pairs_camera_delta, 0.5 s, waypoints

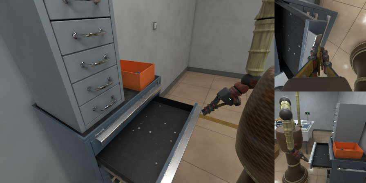R 417 125 819, -59 65 49, 79 58 19, 0. Camera 606, -6 -87 -49

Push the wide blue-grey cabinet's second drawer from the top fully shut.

position x=-104 y=-30 z=+63 rotation rx=+0.2 ry=-0.2 rz=+0.2
